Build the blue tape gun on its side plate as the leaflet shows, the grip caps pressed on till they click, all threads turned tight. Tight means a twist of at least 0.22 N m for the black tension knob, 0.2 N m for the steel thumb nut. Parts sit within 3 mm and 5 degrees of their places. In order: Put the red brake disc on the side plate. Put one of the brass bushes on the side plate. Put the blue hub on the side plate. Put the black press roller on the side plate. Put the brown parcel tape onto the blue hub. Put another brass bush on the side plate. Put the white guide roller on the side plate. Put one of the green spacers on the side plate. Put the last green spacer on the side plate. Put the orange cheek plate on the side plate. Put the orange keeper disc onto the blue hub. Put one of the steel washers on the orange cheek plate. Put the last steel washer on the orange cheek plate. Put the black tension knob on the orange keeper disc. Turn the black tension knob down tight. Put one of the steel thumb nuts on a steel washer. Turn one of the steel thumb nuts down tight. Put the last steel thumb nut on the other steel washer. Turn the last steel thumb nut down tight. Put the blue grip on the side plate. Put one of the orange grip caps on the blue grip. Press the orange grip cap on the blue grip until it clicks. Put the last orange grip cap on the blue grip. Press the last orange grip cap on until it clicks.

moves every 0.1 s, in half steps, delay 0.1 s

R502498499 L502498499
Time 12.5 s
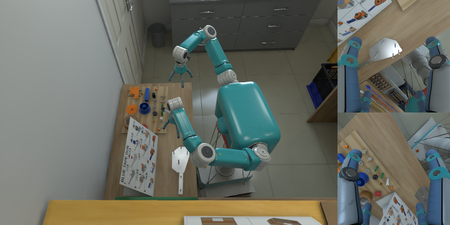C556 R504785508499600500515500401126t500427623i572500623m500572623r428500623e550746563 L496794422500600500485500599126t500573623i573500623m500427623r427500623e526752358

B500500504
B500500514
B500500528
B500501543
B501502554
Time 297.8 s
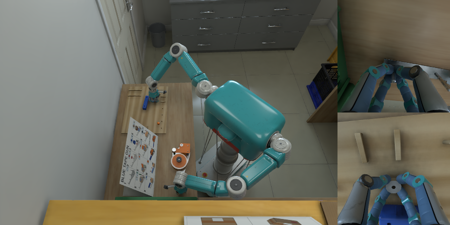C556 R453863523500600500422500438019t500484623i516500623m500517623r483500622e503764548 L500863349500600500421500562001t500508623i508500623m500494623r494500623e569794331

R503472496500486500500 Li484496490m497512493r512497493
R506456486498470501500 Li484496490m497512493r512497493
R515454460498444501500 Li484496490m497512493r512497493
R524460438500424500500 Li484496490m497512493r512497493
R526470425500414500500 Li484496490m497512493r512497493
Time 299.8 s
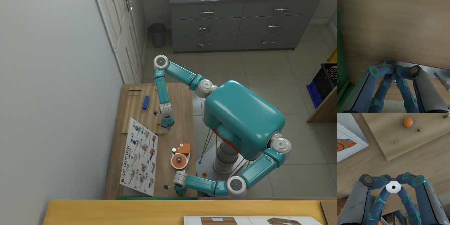C556 R481844449500600500593500537019t500484623i516500623m500517623r483500622e474761517 L500863349500600500421500562001t500508623i508500623m500494623r494500623e569794331

R550484427499410498500 Li484496490m497512493r512497493
R553486429499412498500e478488406 Li484496490m497512493r512497493
R554488431497412499500 Li484496490m497512493r512497493
R553490434498414501500 Li484496490m497512493r512497493
R548498441500424500500 Li484496490m497512493r512497493
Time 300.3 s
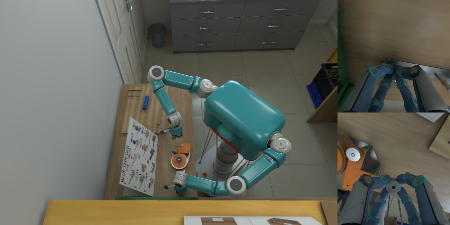C556 R495841429500600500534500594019t500484623i516500623m500517623r483500622e467759492 L500863349500600500421500562001t500508623i508500623m500494623r494500623e569794331

R538508451500434500500 Li484496490m497512493r512497493
R524518469499448498500 Li484496490m497512493r512497493
R515522485499464498500 Li484496491m497512493r512497493
R509514495498482501500 Li484496491m497512493r512497493
R502502499498494501500 Li484496490m497512493r512497493
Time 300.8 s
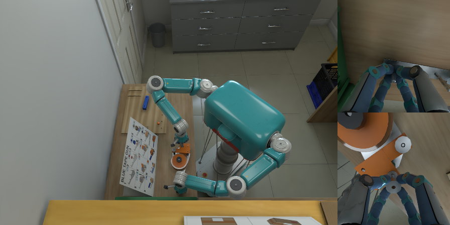C556 R503845419500600500485500599019t500484623i516500623m500517623r483500622e465763475 L500863349500600500421500562001t500508623i508500623m500494623r494500623e569794331

R501496502 Li484496490m497512493r512497493
Li484496490m497512493r512497493
Li484496490m497512493r512497493
Li484496490m497512493r512497493
R502500499 Li484496490m497512493r512497493
R502506499e503496489 Li484496490m497512493r512497493
R502508499e502500490 Li484496490m497512493r512497493
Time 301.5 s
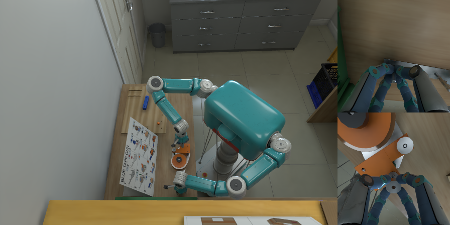C556 R503845419500600500484501599019t500484623i516500623m500517623r483500622e465763475 L500863349500600500421500562001t500508623i508500623m500494623r494500623e569794331

R500506500 Li484496490m497512493r512497493
R500506500 Li484496490m497512493r512497493
R501506502 Li484496490m497512493r512497493
R503504501 Li484496490m497512493r512497493
R503506501 Li484496490m497512493r512497493
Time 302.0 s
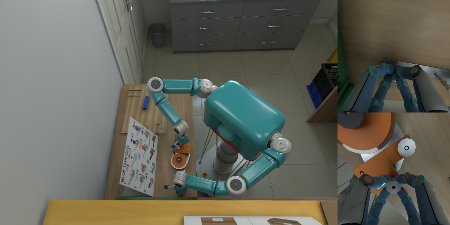C556 R503848419500600500484500599019t500484623i516500623m500517623r483500622e465764473 L500863349500600500421500562001t500508623i508500623m500494623r494500623e569794331

R500506500 Li484496490m497512493r512497493
R500504500 Li484496490m497512493r512497493
Li484496490m497512493r512497493
R501496502 Li484496490m497512493r512497493
Li484496490m497512493r512497493
Li484496490m497512493r512497493
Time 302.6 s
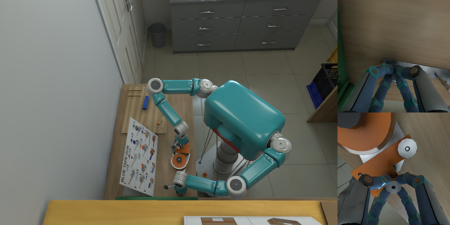C556 R502849419500600500484500599019t500484623i515500623m500517623r483500622e465765473 L500863349500600500421500562001t500508623i508500623m500494623r494500623e569794332

Rt500512494i482500490m499480489r519500490 Li484496490m497512493r512497493
Li484496490m497512493r512497493
Li484496490m497512493r512497493
R503498501500518500500m499481489r518501490 Li484496490m497512493r512497493
R503498501500562500500t500511495i483501491m499482490r517501491 Li484496490m497512493r512497493
R501498502500598500500m499482491 Li484496490m497512493r512497493
R501498502501610502500i484501492m499483491r516501491e498502501 Li484496490m497512493r512497493
R501498502503614501500m499483491 Li484496490m497512493r512497493
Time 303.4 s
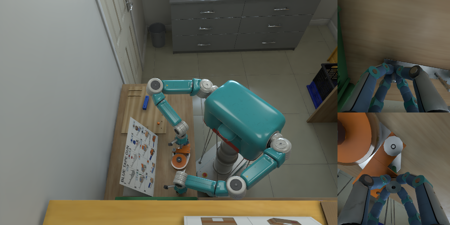C556 R503849419500600499524501597019t500484623i515500623m500517623r483500622e465766473 L500863349500600500421500562001t500508623i508500623m500494623r494500623e569794331

R501498502502614499500t500508496i489501495m498487494r512501494 Li484496490m497512493r512497493
R501498502500614500500t500507497m498488495r511501495e502496499 Li484496490m497512493r512497493
R501498502501614502500m498488494 Li484496490m497512493r512497493
R503498501501614502500m498487493r512501494 Li484496490m497512493r512497493
R501498502501612502500m498488494r511501495 Li484496490m497512493r512497493
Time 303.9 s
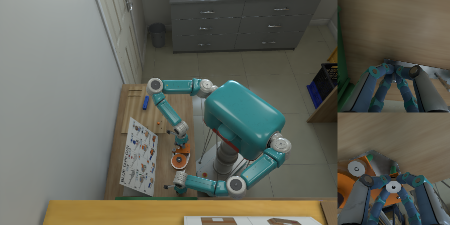C556 R503849419500600500597500526020t500484623i516500623m500517623r483500622e465765473 L500863349500600500421500562001t500508623i508500623m500494623r494500623e569794331

R501498502500614500500m498488495 Li484496490m497512493r512497493
R503498501500616500500m498488495e500502500 Li484496490m497512493r512497493
R503498501501614502500m498488495 Li484496490m497512493r512497493
R503498501501614502500i489501495m498488494 Li484496490m497512493r512497493
R503498501500614500500m498488494 Li484496490m497512493r512497493
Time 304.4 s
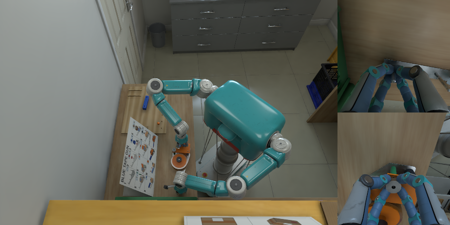C556 R503849419500600500570500429020t500484623i516500623m500517623r483500622e465766473 L500863349500600500421500562001t500508623i508500623m500494623r494500623e569794331

R503498501500614500500m498488494e501500497 Li484496490m497512493r512497493
R503498501500614500500m498488495 Li484496490m497512493r512497493
R503498501500614500500m498488495 Li484496490m497512493r512497493
R501498502500614500500m498488495 Li484496490m497512493r512497493
R500498500501614502500m498488494e502500495 Li484496490m497512493r512497493
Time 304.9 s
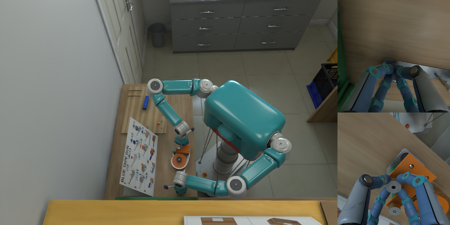C556 R503849419500600500473500404020t500484623i516500623m500517623r483500622e464767473 L500863349500600500421500562001t500508623i508500623m500494623r494500623e569794332

R500498500501614502500m498488494 Li484496490m497512493r512497493
R500498500501614502500m498488494 Li484496490m497512493r512497493
R500498500500614500500m498488495 Li484496490m497512493r512497493
R500498500500614500500m498488495e499500503 Li484496490m497512493r512497493
R500498500501614502500m498488494 Li484496490m497512493r512497493
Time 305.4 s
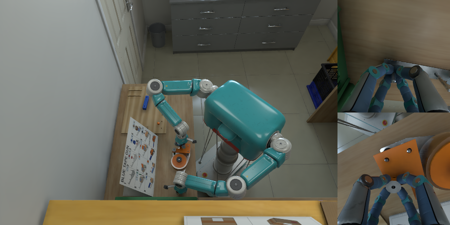C556 R503849419500600500403500477020t500484623i516500623m500517623r483500622e464768473 L500863349500600500421500562001t500508623i508500623m500494623r494500623e569794332

R500498500501614502500m498488494 Li484496490m497512493r512497493
R500498500500596500500m498488494 Li484496490m497512493r512497493
R501498502500552500500t500509496i488500494m498487494r513500494 Li484496490m497512493r512497493
R501498502500518500500t500508496i489500495m498488494r512500494 Li484496490m497512493r512497493
Ri490500495m498488494 Li484496490m497512493r512497493
